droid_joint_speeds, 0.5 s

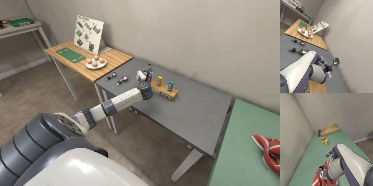R joints 118 43 -134 130 -129 112 31, 510 -334 232, 81 -26 -53, -30 -95 1, 32, tips 15 14 124, 15 79 126, 7 44 74, -10 40 66, -21 40 60. L joints 18 39 -23 98 -29 -67 154, 656 431 119, 96 4 -28, 4 -100 -1, 7, tips 19 -33 124, 15 -63 125, 7 -45 63, -10 -43 56, -22 -42 51. Torso joints 691. Base. Head 40 45. Camera 112 52 585, 54 46 -71, 65 -76 0

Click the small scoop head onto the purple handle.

[0.00, 0.00, 0.00, 0.00, 0.00, 0.00, 0.00, 0.66, 0.000, 0.000, 0.000, 0.000, 0.000, 0.000, 0.000, 0.000, 0.000, 0.000, 0.000, 0.000, 0.000, 0.000, 0.000, 0.00, 0.00, 0.01, 0.01, 0.01, -0.01, -0.02, 1.00, 0.003, -0.001, -0.001, 0.000, 0.000, 0.000, 0.000, 0.000, 0.000, 0.000, 0.000, 0.000, 0.000, 0.000, 0.000, 0.001, 0.000, 0.000, 0.000, 0.00, 0.00]
